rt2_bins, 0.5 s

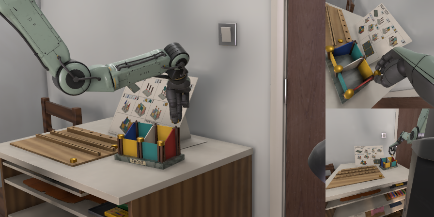R 596 308 157, 0 0 -100, 18 98 0, 16, tips 20 39 149, 31 75 150, 8 73 150, -14 51 67. Base. Camera 451 -1491 581, 6 98 -21, 100 -6 -4

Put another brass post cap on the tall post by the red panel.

0 128 127 124 128 128 128 253 128 128 128 128 128 128 128 128 128 128 128 128 128 128 128
